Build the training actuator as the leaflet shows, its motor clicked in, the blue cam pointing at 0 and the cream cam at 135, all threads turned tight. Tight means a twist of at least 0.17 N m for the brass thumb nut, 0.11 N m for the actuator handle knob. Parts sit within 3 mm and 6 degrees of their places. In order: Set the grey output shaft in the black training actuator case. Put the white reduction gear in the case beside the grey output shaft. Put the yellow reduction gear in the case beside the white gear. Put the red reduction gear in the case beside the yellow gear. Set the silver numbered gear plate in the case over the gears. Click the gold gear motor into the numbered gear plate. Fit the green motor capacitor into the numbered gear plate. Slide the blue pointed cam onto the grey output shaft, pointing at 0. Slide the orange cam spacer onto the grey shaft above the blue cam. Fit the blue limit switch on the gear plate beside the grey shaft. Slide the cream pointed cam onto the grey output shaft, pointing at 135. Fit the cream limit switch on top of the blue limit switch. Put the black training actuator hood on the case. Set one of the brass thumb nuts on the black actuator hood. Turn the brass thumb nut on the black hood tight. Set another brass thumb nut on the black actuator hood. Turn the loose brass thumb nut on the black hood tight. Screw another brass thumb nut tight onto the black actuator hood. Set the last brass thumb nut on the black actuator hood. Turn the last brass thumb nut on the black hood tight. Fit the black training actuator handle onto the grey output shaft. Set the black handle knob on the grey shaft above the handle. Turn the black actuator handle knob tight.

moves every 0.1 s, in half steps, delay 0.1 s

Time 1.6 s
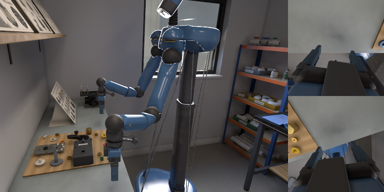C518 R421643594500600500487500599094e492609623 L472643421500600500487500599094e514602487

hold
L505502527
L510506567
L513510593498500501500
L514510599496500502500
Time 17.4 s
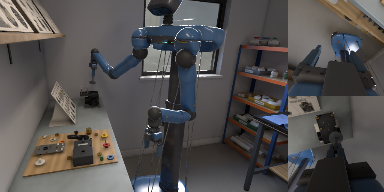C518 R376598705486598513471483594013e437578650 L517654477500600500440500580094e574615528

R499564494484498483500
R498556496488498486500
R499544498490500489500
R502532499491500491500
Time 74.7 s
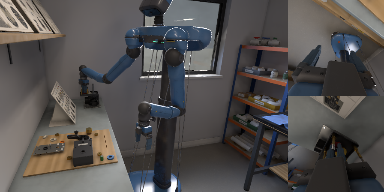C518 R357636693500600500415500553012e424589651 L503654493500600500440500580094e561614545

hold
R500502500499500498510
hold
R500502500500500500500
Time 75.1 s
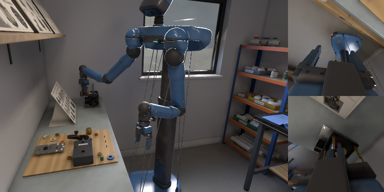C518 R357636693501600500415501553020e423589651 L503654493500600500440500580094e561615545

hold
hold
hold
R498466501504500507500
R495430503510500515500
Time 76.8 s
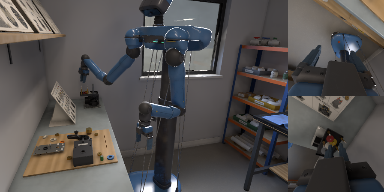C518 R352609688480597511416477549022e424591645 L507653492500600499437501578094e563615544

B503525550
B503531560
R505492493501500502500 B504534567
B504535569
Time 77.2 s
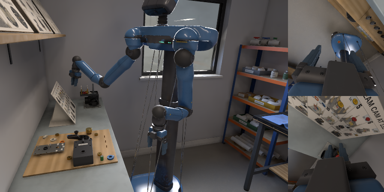C518 R344609643478597508408477533022e422591615 L531654477500600500424500565094e577615540

B503533568
B503530563
B503526555
B503521543
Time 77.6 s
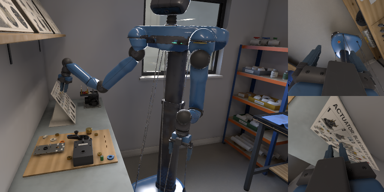C518 R344608594477597504404477514022e426592582 L559654468500600500413500549094e592615539

R499502503 B502514530
B501507515
hold
hold
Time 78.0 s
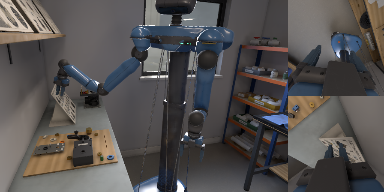C518 R346608580477597502403476509022e429592573 L568654467500600500410500544094e596615539

hold
hold
hold
hold
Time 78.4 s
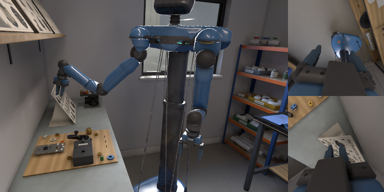C518 R345609581477597502403477509022e428592573 L567654467500600500410500545094e596615539

hold
hold
hold
R508520460501494497496
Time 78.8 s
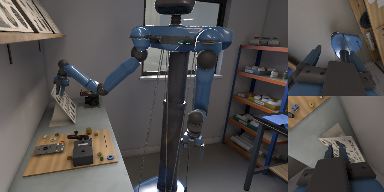C518 R346609581477597502403477509022e428592573 L568654467500600500410500544094e596615539

R519540416501488493500
R521546398501488493500
R522544400501488493500
R523546402501488493500
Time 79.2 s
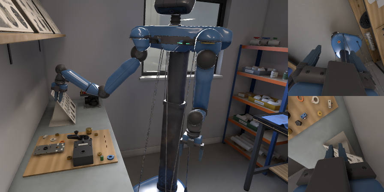C518 R350618561482598501402482500018e433596564 L568654467500600500410500544094e596615539

R520546406501486493500
R520546406500486491500
R520544404500488491500
R520546404501488493500
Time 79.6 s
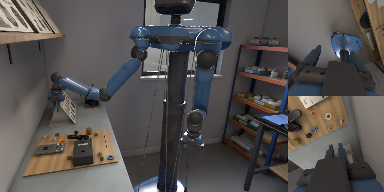C518 R354629539488599500401488490018e435597555 L567654467500600500410500545094e596615539

R521546403501486493500
R521544403499486494500
R520542404499488494500
R520544406500488491500
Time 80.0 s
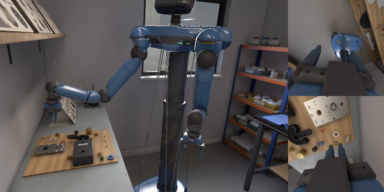C518 R359639518493600500402494480018e436595546 L568654467500600500410500545094e596615539

R520544408501488493500
R519544416499488494500
R517542425499490494500
R511538449500494496500
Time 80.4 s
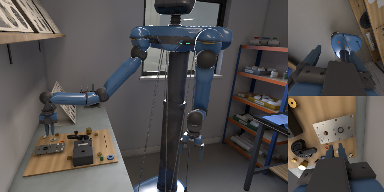C518 R363649499499600500404499472018e434590536 L567654467500600500410500545094e596615539

R506530472499496498500
R502524490
R501518497
R500508500
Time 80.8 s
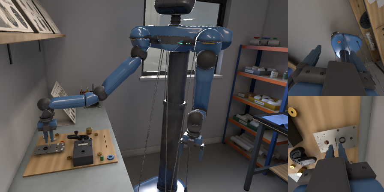C518 R364655495500600500405500470018e433588534 L568654467500600500410500545094e596615539

hold
R500500500
hold
hold
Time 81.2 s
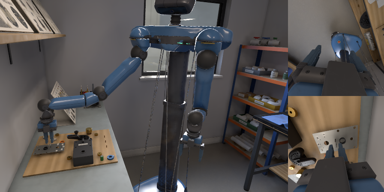C518 R364655495500600500405500470018e433588534 L568654467500600500410500544094e596615539

hold
R502514499
R503530496
R501536497
R499530498
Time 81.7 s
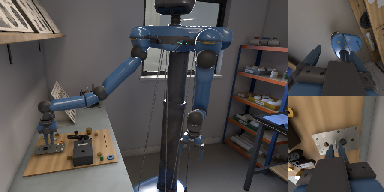C518 R364660495500600500405500470018e432587533 L568654467500600500410500544094e596615539

R500518500
hold
R501500502500500500482
hold
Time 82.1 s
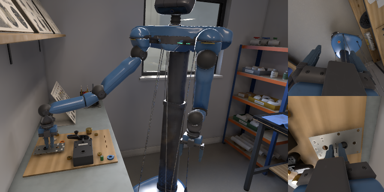C518 R364663494500600500405500470018e432586533 L568654467500600500410500544094e596615539

hold
hold
hold
hold
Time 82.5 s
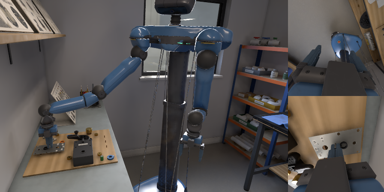C518 R364663494500600500405500470004e432586533 L568654467500600500410500544094e596615539

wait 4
R502502499
hold
hold
R502494499
R503480501
R503444505
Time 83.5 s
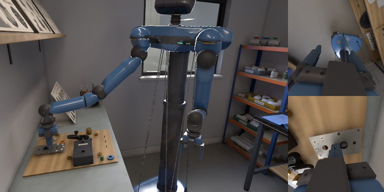C518 R364662494500600500405500470004e433587533 L567654467500600500410500545094e596615539

R505412513
R511402533501498502500
R519410553501496502500
R527430572501494502500
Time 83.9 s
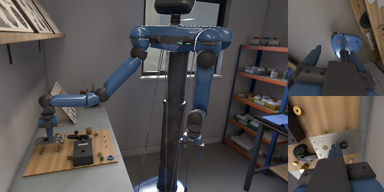C518 R366645499499600500405499469004e438594538 L567654467500600500410500544094e596615539

R529448584499492503500
R529460589498490510500
R528466592497492520500
R529468593496494522500
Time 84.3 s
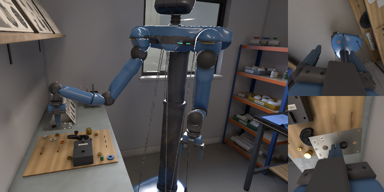C518 R372634518493600499407493463004e448604549 L567654467500600500410500545094e596615539

R528468596497492524500
R519468596500492522500
R509468599503494519500
R498466600506494515500
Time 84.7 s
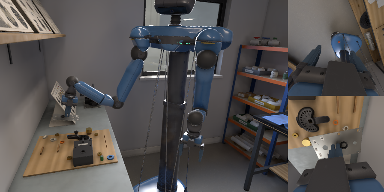C518 R377627539476597496412477459004e459611559 L568654467500600500410500544094e596615539

R490466600507494514500
R481468598508496511500
R477468598509496509500
R470466597511494508500
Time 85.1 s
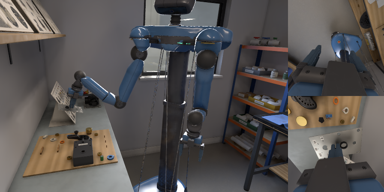C518 R375620561467594500416471454004e458611565 L567654467500600500410500544094e596615539

R466466595512494505500
R463468594513494502500
R458468592512492501500
R454468590509492500500
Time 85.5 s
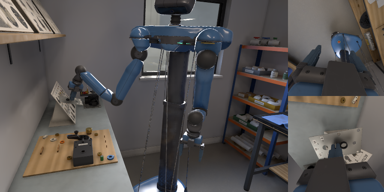C518 R367613582464593506420473447004e449607572 L568654467500600500410500544094e596615539

R453470588507494496500
R453470586506494495500
R452470584505494493500
R451470582502494487500
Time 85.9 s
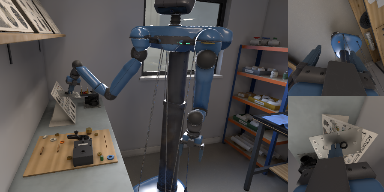C518 R356607601468594509422478441004e437597582 L567654467500600500410500544094e596615539

R449470579501492484500
R453474570498494479500
R460478562495494473500
R471480547493496479500
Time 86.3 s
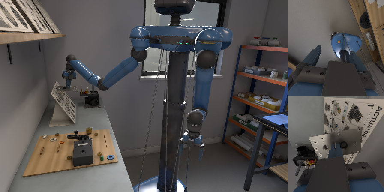C518 R346602618482598506423490437004e421578592 L567654467500600500410500544094e596615539

R486488521496498488500
hold
R503496496
hold
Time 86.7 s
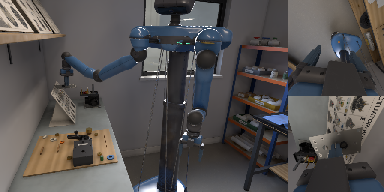C518 R343600623490599504423495436004e418572594 L567654467500600500410500544094e596615539

hold
hold
B500498492
B500493477
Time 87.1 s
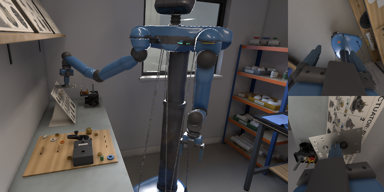C518 R343600623490599504423495436004e418572595 L567654467500600500411500545094e596615539

B501487460
B501483448
B500481439
B500479434
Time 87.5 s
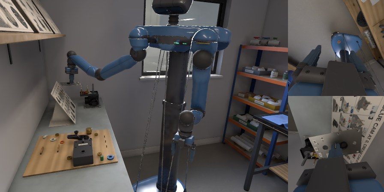C518 R348600652490599505415495447004e419572618 L550654468500600500417500556094e586615535

B500480436
B500482442
R504492495501500502500 B500486453
B501491467
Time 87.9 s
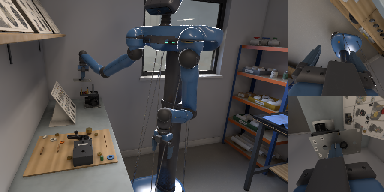C518 R361601693492599506407495464004e424572644 L524653474500600499429501571094e574615533

B501496484
hold
hold
hold
